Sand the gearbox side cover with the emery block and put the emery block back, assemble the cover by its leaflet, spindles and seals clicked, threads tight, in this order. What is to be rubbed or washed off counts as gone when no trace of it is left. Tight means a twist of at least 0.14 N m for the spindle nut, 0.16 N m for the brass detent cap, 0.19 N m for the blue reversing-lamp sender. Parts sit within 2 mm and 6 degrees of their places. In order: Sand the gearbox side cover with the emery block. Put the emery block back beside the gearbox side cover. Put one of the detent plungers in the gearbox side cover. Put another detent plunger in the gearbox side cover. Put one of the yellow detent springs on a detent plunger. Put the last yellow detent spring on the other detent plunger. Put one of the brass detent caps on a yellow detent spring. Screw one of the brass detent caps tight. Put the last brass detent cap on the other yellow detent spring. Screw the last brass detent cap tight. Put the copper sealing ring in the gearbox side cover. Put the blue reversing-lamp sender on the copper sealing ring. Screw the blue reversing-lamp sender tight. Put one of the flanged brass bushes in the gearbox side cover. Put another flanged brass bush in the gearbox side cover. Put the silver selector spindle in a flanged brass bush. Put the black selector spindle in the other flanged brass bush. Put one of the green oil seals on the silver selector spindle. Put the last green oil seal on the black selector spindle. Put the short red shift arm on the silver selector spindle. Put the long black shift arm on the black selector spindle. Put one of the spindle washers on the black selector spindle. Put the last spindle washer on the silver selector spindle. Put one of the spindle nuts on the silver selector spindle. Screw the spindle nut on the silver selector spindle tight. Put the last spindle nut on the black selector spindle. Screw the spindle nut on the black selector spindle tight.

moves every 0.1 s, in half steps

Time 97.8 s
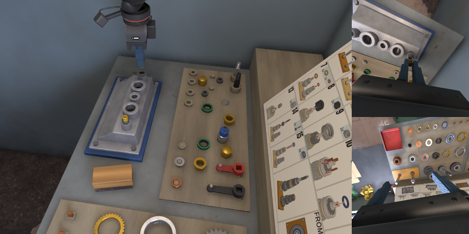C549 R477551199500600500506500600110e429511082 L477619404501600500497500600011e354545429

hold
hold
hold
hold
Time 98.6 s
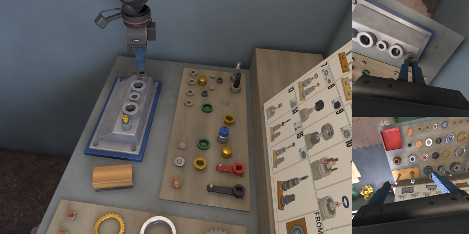C549 R477551199500600500506500600110e429511082 L477620404500600500497500600011e354545429

hold
L499498498
hold
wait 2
L497510497
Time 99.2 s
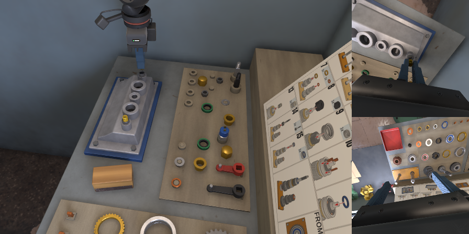C549 R477551199500600500506500600110e429511082 L477620404500600500497500600011e354545429

L496522495
L496524495
L496518498
hold
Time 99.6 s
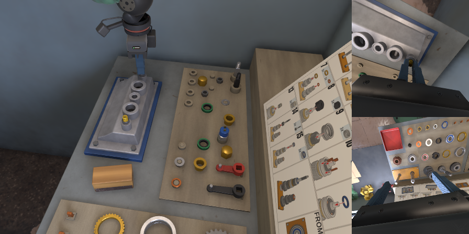C549 R477551199500600500506500600110e429511082 L477625404500600500497500600011e354546429

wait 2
L497496497
hold
L499496498500500500525
hold
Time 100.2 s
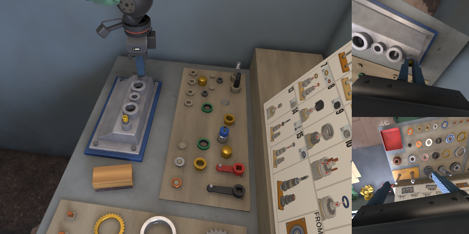C549 R477551199500600500506500600110e429511082 L477626404500600500497500600011e354546429

hold
hold
hold
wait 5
L497494497
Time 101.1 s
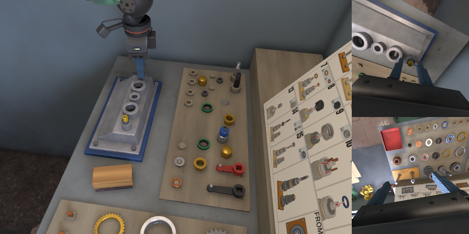C549 R477551199500600500506500600110e429511082 L477626404500600500497500600036e355546429

hold
hold
hold
L497472500
L503450500
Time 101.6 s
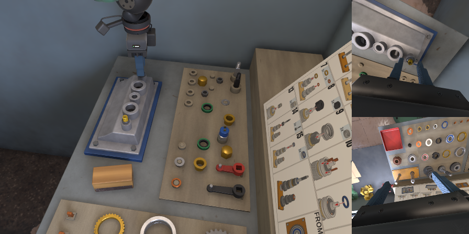C549 R477551199500600500506500600110e429511082 L477622404501600500497500600036e354546429

L528450505500502500500
L554466512500504500500
L575496518501504502500
L586524522501504502500e598514483
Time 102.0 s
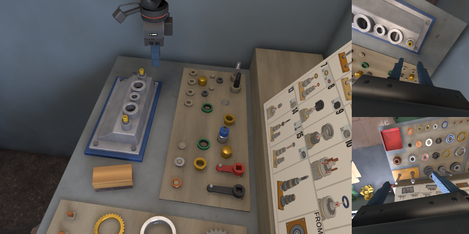C549 R477551199500600500506500600110e429511082 L490619408500600500499500600036e363547428

L589536522500504500500e603512479
L587534523500504497500
L586534525502506499500
L585534523
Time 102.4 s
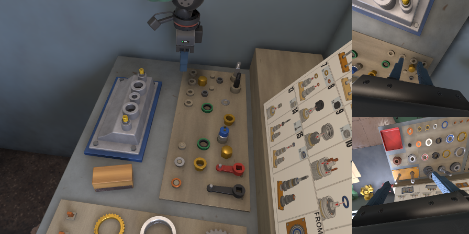C549 R477551199500600500506500600110e429511082 L510627413499600499503501600036e382550423

L582536520502504499500
L572536518503504497500
L548530514
L524522506502502499500
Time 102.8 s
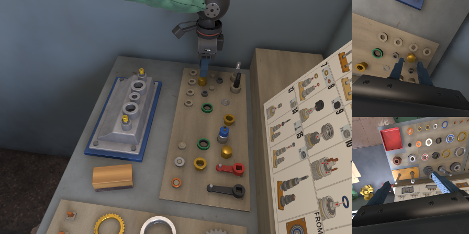C549 R477551199500600500506500600110e429511082 L523635417499600500505500600036e398554417

L505510503
hold
hold
hold
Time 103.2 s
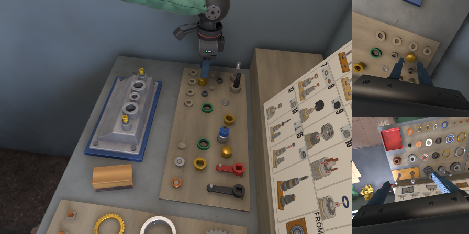C549 R476551199500600500506500600110e429511082 L524636417500600500506500600036e399555416

hold
hold
hold
hold
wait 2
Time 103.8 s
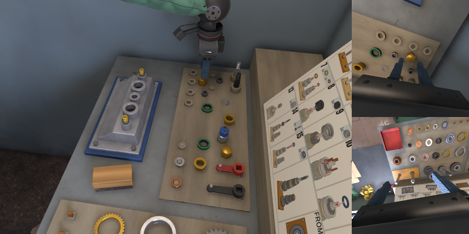C549 R477551199500600500506500600110e429511082 L524636417500600500506500600036e399555416

L496512498e518504490
L496530498500502500500e524508488
L497534500
L497530500
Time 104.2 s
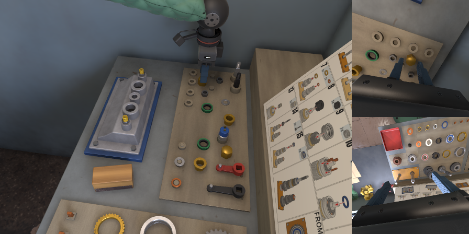C549 R477551199500600500506500600110e429511082 L524642417500600500506500600036e400556416

L497526500
L497516500
L496508498
hold
